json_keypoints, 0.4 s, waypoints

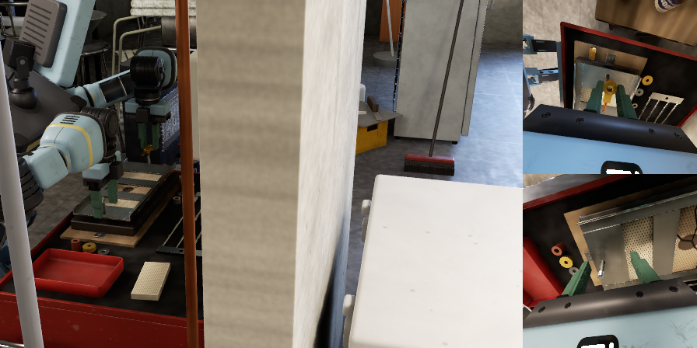R 378 -118 67, 0 0 -100, 0 100 0, 71. L 381 166 116, 0 -1 -100, 100 0 0, 23. Base. Camera 1052 -1462 798, -20 89 -40, 98 22 1
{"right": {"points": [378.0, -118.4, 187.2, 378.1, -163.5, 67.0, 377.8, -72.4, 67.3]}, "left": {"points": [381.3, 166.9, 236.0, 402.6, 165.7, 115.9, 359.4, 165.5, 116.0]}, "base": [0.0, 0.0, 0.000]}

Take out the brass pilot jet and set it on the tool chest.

{"right": {"points": [378.1, -118.2, 187.7, 378.4, -163.3, 67.5, 378.0, -72.2, 67.8]}, "left": {"points": [491.4, 190.0, 243.9, 509.7, 189.0, 123.9, 472.5, 188.8, 124.0]}}
